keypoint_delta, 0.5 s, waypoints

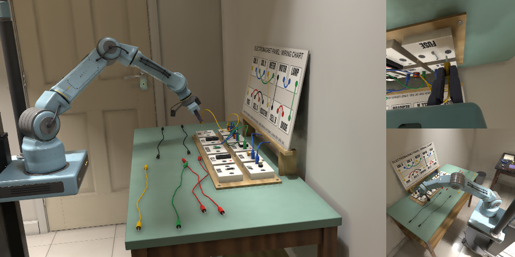R 8 408 1747, 48 88 9, -17 -1 99, 11. Base. Camera 1304, -1 25 97, 100 6 0

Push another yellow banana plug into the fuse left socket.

R495521506518487507523488486
